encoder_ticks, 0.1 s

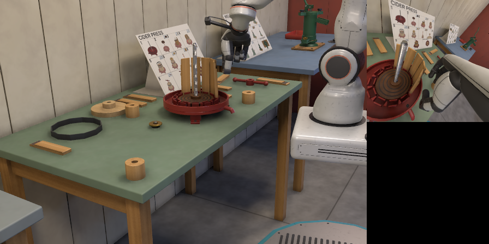R joints 11 -12 136 -63 49 87, 471 -183 916, 14 0 -99, 28 -96 4, 27, tips 23 32 155, 23 100 156, 9 62 105, -14 58 92, -31 56 82. Torso joints 420. Base. Camera 92 1375 1302, 32 -88 -34, -95 -32 -3
2173,1908,3599,1331,2601,3039,27,23,32,155,23,100,156,9,62,105,-14,58,92,-31,56,82,420,0,0,2048

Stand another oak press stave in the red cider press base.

2181,1873,3597,1356,2625,2984,27,23,32,154,23,100,156,9,62,105,-14,58,93,-30,56,84,421,0,0,2048
